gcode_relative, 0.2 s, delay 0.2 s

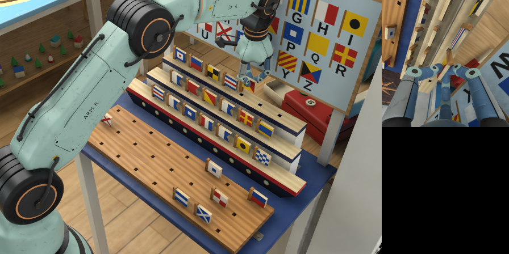R 618 -71 978, 6 0 -100, 100 -1 6, 3, tips 0 -14 145, 6 5 143, -6 5 143. Base. Camera -236 -592 1733, 55 47 -69, 67 -74 2

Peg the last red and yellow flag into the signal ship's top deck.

G91 G1 X0.4 Y-0.8 Z-1.2
M100 (thumb) 0.0 1.5 -1.7
M100 (index) 1.0 -0.1 0.1
M100 (middle) -1.1 -0.1 0.0
